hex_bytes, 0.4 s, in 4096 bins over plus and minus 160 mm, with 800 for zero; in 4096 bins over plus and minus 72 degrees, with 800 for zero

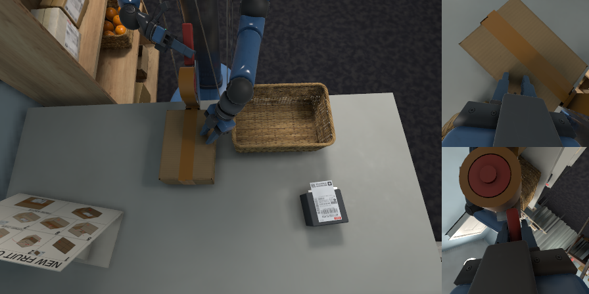R -124 657 546, 86 29 -42, 2 80 60, 26. L -70 757 276, -48 82 -31, -54 0 84, 29. Base. Camera 879, -3 95 30, 100 3 0

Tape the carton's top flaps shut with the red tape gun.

86E86383F8148037E5FF3800800800800800800ADF800800800
